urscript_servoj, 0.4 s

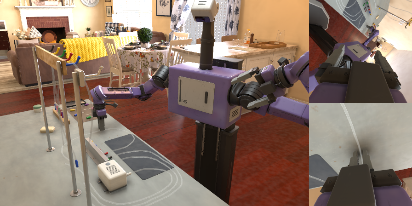R joints 144 131 41 119 -73 -130 68, 312 -510 22, 0 0 -100, -39 -92 0, 17. L joints 151 104 73 120 111 121 -156, 290 296 403, 1 -84 -54, 31 -51 80, 94. Torso joints 690. Base. Camera 1107 625 674, -70 -63 -35, -67 74 0
servoj([2.5152, 2.2917, 0.7224, 2.0720, -1.2766, -2.2636, 1.1901]) # right
rq_move(210) # right
servoj([2.6283, 1.8216, 1.2791, 2.0904, 1.9441, 2.1116, -2.7238]) # left
rq_move(0) # left
set_torso([0.690])
set_base([0.000, 0.000, 0.0000])

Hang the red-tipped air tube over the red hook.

servoj([2.4941, 2.2890, 0.7026, 2.0613, -1.3276, -2.1950, 1.1512]) # right
servoj([2.6266, 1.8235, 1.2769, 2.0924, 1.9431, 2.1097, -2.7250]) # left
set_torso([0.691])
set_base([0.000, 0.000, 0.0003])
